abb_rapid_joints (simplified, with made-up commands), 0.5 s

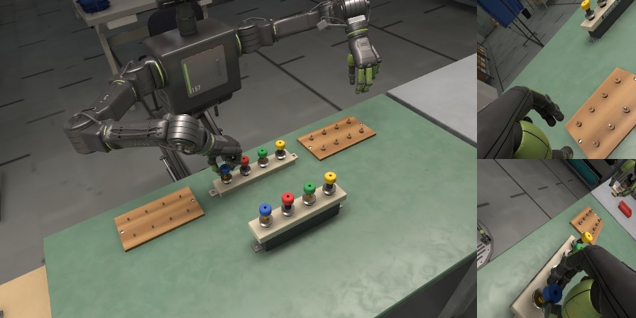R joints 97 47 -86 88 125 -79 -57, 469 -163 77, -1 0 -100, -13 99 0, 20, tips 15 27 124, 24 63 125, 6 63 125, -10 40 65, -21 39 59. L joints 101 68 -75 103 91 -78 15, 489 311 150, 0 0 -100, -93 36 0, 37, tips 16 -21 124, 23 -73 126, 6 -73 125, -10 -40 66, -21 -39 59. Torso joints 275. Base. Camera 1113 -468 743, -65 35 -67, 55 83 -10
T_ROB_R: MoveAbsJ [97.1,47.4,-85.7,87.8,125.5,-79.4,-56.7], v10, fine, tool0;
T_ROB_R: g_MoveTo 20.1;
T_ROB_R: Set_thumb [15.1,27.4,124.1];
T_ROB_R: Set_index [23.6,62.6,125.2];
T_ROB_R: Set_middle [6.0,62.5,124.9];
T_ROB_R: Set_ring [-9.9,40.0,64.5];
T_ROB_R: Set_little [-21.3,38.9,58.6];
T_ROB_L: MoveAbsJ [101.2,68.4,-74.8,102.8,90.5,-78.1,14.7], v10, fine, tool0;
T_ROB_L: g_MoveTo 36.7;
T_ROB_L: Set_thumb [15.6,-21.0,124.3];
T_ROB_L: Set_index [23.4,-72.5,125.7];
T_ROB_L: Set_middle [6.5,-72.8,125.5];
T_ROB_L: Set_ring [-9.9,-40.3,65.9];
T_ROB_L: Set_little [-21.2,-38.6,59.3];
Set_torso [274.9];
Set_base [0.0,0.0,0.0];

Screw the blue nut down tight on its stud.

T_ROB_R: MoveAbsJ [107.4,56.9,-96.6,108.4,103.1,-58.0,-2.6], v200, fine, tool0;
T_ROB_R: g_MoveTo 3.3;
T_ROB_R: Set_thumb [17.8,56.0,114.0];
T_ROB_R: Set_index [21.0,47.7,120.3];
T_ROB_R: Set_middle [5.7,48.6,118.9];
T_ROB_R: Set_ring [-9.8,40.0,58.9];
T_ROB_R: Set_little [-20.6,39.6,54.8];
T_ROB_L: g_MoveTo 36.8;
T_ROB_L: Set_thumb [15.5,-21.1,124.3];
T_ROB_L: Set_index [23.8,-73.2,125.7];
T_ROB_L: Set_middle [6.0,-73.0,125.1];
T_ROB_L: Set_ring [-9.9,-40.1,66.2];
T_ROB_L: Set_little [-20.9,-38.7,59.3];
